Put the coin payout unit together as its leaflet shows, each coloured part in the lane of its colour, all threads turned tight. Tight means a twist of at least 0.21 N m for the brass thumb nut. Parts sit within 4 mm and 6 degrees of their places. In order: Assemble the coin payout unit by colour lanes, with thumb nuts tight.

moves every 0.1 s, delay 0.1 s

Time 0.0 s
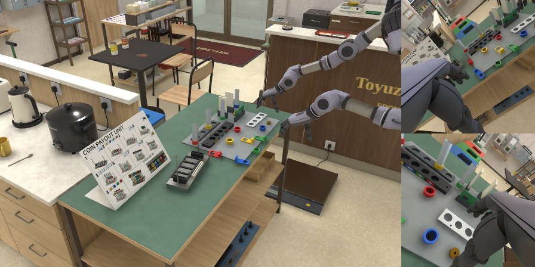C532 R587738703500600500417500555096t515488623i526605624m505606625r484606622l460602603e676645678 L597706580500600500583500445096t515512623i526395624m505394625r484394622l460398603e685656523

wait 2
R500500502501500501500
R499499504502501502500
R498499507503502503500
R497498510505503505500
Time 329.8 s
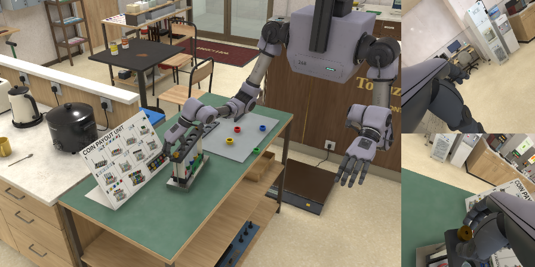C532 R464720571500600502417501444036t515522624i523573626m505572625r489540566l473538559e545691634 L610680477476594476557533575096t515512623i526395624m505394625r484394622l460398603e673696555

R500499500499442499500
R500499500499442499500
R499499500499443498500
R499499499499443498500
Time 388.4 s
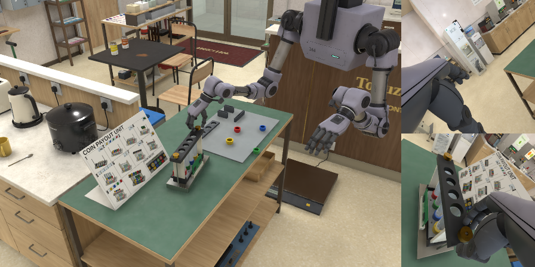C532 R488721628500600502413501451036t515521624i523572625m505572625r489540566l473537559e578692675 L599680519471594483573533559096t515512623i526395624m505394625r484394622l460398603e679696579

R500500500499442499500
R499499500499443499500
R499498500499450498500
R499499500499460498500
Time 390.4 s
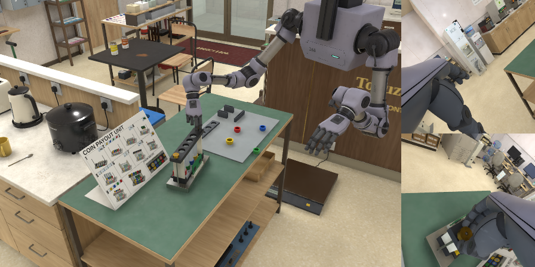C532 R488721628500600501510501400023t515527624i522566625m505564626r489540566l473538560e556681684 L599680519471594483573533559096t515512623i526395624m505394625r484394622l460398603e679696579

R500500500500518500500t502522493i499488497m500491496r500500497l500500497
R500500500500519500500t504523492i499488496m500490495r500500497
R500500500500518500500r500500497l500500498
R500500500500518500500i499488496m500490496r500500497l500500498
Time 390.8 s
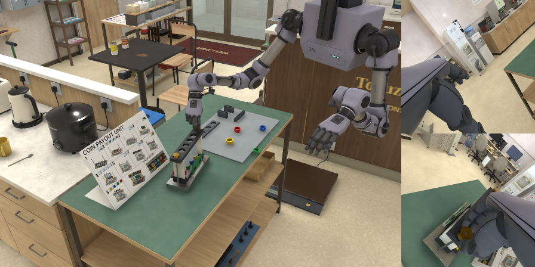C532 R488721628500600501486501401020t513529624i522565625m505564625r489540562l473538556e560684686 L599680519471594483573533559096t515512623i526395624m505394625r484394622l460398603e679696579

R500499500500518500500r500501497l500500498
R500500500500518501500
R500500500500519501500t507526491i499486496m500488495r500501498l500501498
R500500500500518500500t508529489i499484495m500488495r500501498l500501498
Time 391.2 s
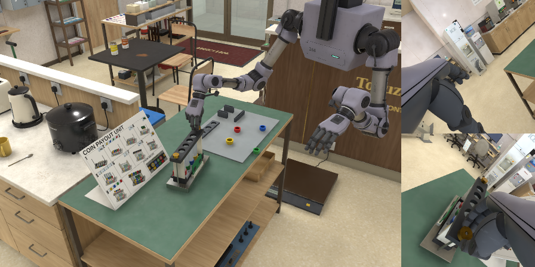C532 R488721628500600500458500409019t512530624i522565625m505563625r488541558l473538554e566687687 L599680519471594483573533559096t515512623i526395624m505394625r484394622l460398603e679696579

R500500499500513500500t509532487i499482494m500487494l500501498
R500500500501509500500r500501499
R500500500500498500500t510532486i499484494r500501499l500501499
Rm500486494
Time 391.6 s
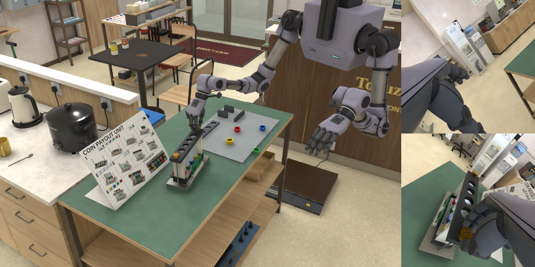C532 R489721628501600500444501417019t512530624i522564625m505564625r488542556l473539552e570689685 L599680519471594483573533559096t515512623i526395624m505394625r484394622l460398603e679696579

R499500501
hold
hold
R499500500500505500500
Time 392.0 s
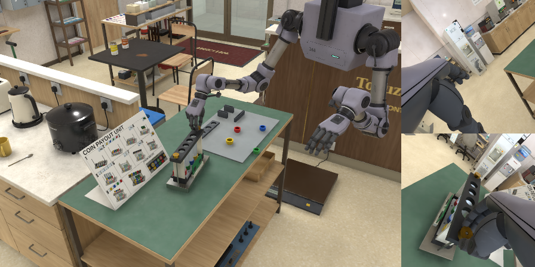C532 R488721628501600500449500414019t514530624i522564625m505564625r488543556l472540551e569689686 L599680519471594483573533559096t515512623i526395624m505394625r484394622l460398603e679696579

R499500500500509500500
R500500500500512500500
R499500500501512500500
R499500500501508500500
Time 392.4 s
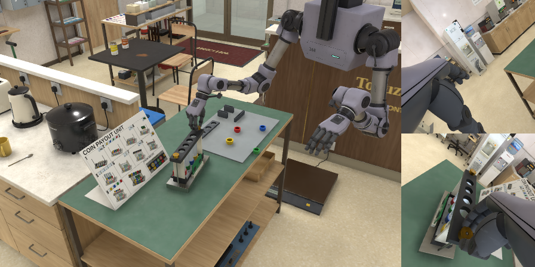C532 R489721628501600499439500421019t513530624i522564625m505564625r488543556l472540551e571690685 L599680519471594483573533559096t515512623i526395624m505394625r484394622l460398603e679696579

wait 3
Rt508525491i499487496m500489496
Rt503509498i500496499m500496499
Rt500499500i500501500m500501500
hold
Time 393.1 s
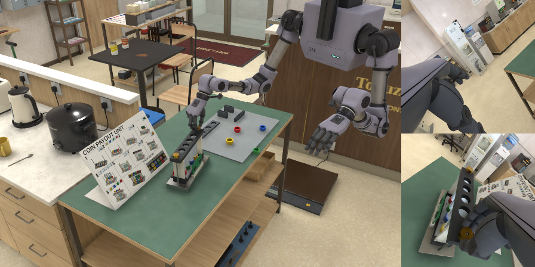C532 R489721627501600500436501423021t512529624i522564625m505564625r488543556l472540551e572690684 L599680519471594483573533559096t515512623i526395624m505394625r484394622l460398603e679696579

hold
Rt500500499i500500499m500501500
Rt500498500i500502500m500503500
Rt501493500i501507500m500507500r500499503l500499502
Rt502490500i501511500m500509500r500499505l500499504
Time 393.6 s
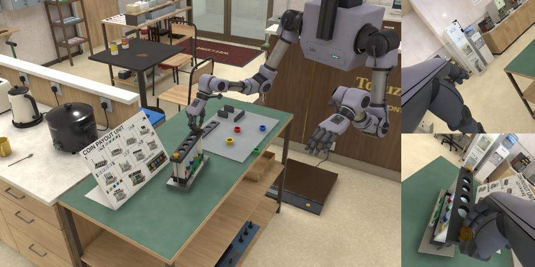C532 R488721628501600500435501424026t512526624i522568625m505567625r488543556l472540551e572690683 L599680519471594483573533559096t515512623i526395624m505394625r484394622l460398603e679696579

Rt502489500i501511500m500511500r500499505l500499505
Rt501490500i501510500m500511500r500499505l500499505
Rm500506500r500499505l500499504
Ri500502500r500499504
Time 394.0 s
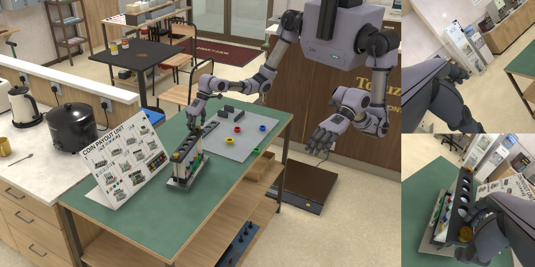C532 R488721628501600500435501424053t514514624i524581625m505581625r489541563l473538558e572690683 L599680519471594483573533559096t515512623i526395624m505394625r484394622l460398603e679696579

Rt501499500
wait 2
R500499500
hold
R500497500
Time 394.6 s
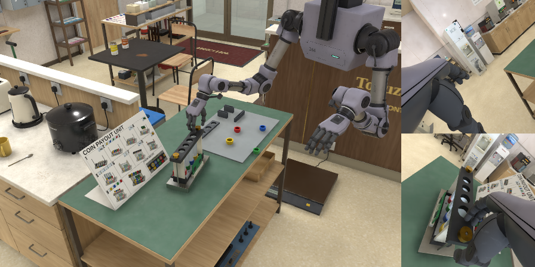C532 R488721628501600500435501424056t515512624i524582625m505582625r489540566l473538559e572690683 L599680519471594483573533559096t515512623i526395624m505394625r484394622l460398603e679696579

R500487500
R502475502
R509468508500503500500
R520472517500506500500
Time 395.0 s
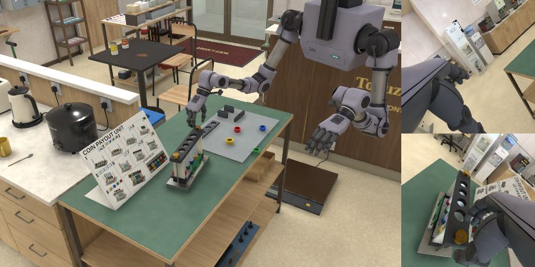C532 R489714628500600500435500424055t515512624i524582625m505582625r489540566l473538559e571690684 L599680519471594483573533559096t515512623i526395624m505394625r484394622l460398603e679696579

R531492525500509500500
R538512530500510500500
R541525532500511499500
R540527532500511500500
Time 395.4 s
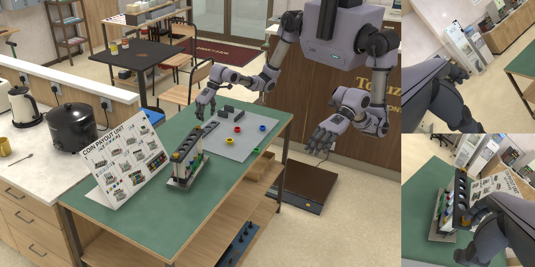C532 R499711637500600500427500432055t515512624i524582625m505582625r489540566l473538559e580693694 L599680519471594483573533559096t515512623i526395624m505394625r484394622l460398603e679696579

R538526531500511500500
R540526532500511500500
R539528531500511499500
R536531528500510500500
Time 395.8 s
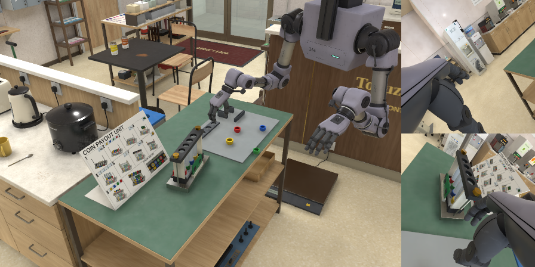C532 R518723651500600500416499446055t515512624i524582625m505582625r489540566l473538559e600695708 L599680519471594483573533559096t515512623i526395624m505394625r484394622l460398603e679696579

R530538524501508500500
R524543518501506500500
R515542512500504500500
R508536506500502500500
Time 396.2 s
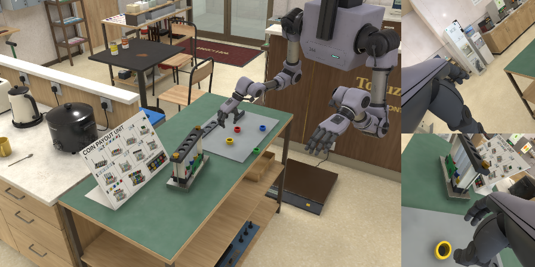C532 R530739660500600500411500455055t515512624i524582625m505582625r489540566l473538559e619692715 L599680519471594483573533559096t515512623i526395624m505394625r484394622l460398603e679696579

R502526503500501500500
R501517500
R500507500
hold
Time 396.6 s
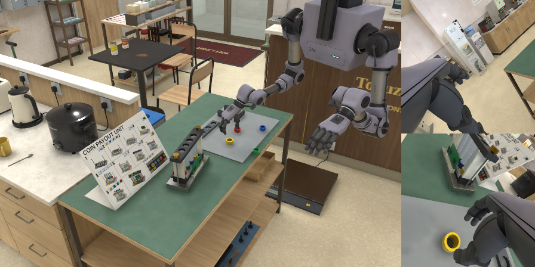C532 R531748661500600500410500456055t515512624i524582625m505582625r489540566l473538559e622692714 L599680519471594483573533559096t515512623i526395624m505394625r484394622l460398603e679696579

hold
hold
R500509500
R500517500
R500524499
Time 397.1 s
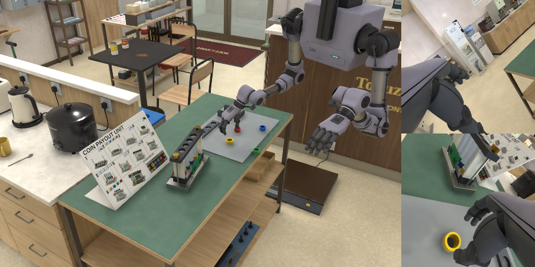C532 R531750661500600500410500456055t515512624i524582625m505582625r489540566l473538559e622692713 L599680519471594483573533559096t515512623i526395624m505394625r484394622l460398603e679696579

R500525499
R500524500
R500519501
R500513501
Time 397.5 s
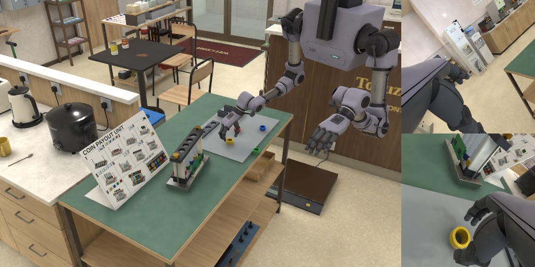C532 R531759661500600500410500456055t515512624i524582625m505582625r489540566l473538559e621693711 L599680519471594483573533559096t515512623i526395624m505394625r484394622l460398603e679696579

R500508500
hold
hold
hold
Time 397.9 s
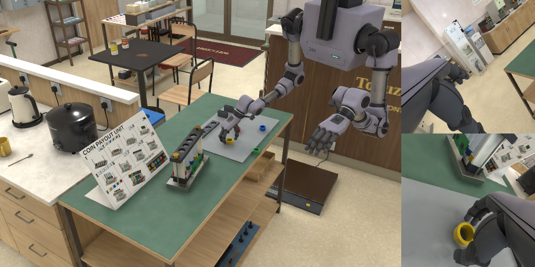C532 R531764661500600500410500456055t515512624i524582625m505582625r489540566l473538559e621694710 L599680519471594483573533559096t515512623i526395624m505394625r484394622l460398603e679696579

Rt500504500i500496500m500497500
Rt500508500i499493500m500493500
Rt500510500i499490500m500490500
Rt500511500i499490500m500489500
Rt500501500i500499500m500499500
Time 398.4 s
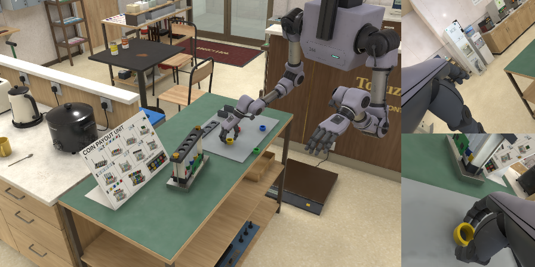C532 R531763661500600500410500456045t515517624i523577625m505577625r489540566l473538559e621694710 L599680519471594483573533559096t515512623i526395624m505394625r484394622l460398603e679696579

Rt500505499i500499500m500499499r500500499l500500499
Rt501511498i500497499m500497498r500500497l500500497
Rt501512498i500494499m500494498
R500493500t501512498i499492499m500493498r500500497l500500498
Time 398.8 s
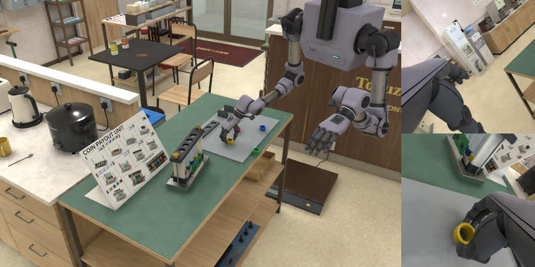C532 R531763661500600500410500456035t515522624i523573625m505572625r489540564l473538558e621694710 L599680519471594483573533559096t515512623i526395624m505394625r484394622l460398603e679696579

R500480500t501512498m500492499r500500497l500500498
R499465499l500500498
R498453498t501513497r500500497l500500498
R495447495l500501498
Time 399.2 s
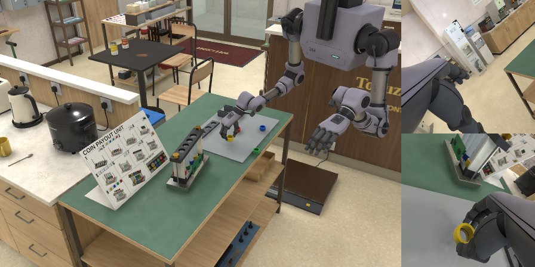C532 R531756661500600500410500456034t515522624i523571625m505571625r489540561l473538555e622693712 L599680519471594483573533559096t515512623i526395624m505394625r484394622l460398603e679696579

R491446491r500501497l500501498
R483447484
R477453477
R471459471500501499500r500501499l500501499
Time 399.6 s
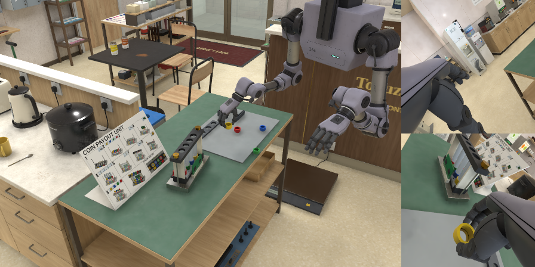C532 R527734658500600500410500456034t515523624i523571625m505571626r488541557l473538552e617693712 L599680519471594483573533559096t515512623i526395624m505394625r484394622l460398603e679696579

R468465467
R465470465500502500500
R464473464
R463474463501501500500
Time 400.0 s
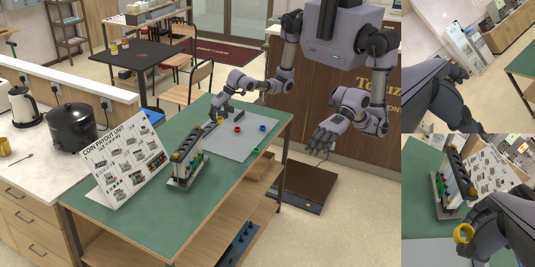C532 R514719645500600500409500458034t515523624i523571625m505571626r488542556l472539552e602697694 L599680519471594482573534559096t515512623i526395624m505394625r484394622l460398603e679696580

R462473462501501500500
R462474463500502500500
R463475463
R463483464500502501500
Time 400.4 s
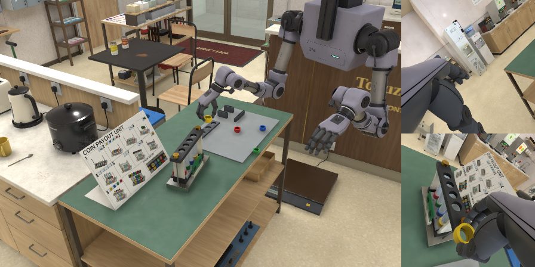C532 R501710632501600500409501459034t515523624i523571625m505571626r488542556l472539552e585694674 L599680519471594482573534559096t515512623i526395624m505394625r484394622l460398603e679696580

R463496463
R471514471
R484528483
R494532493
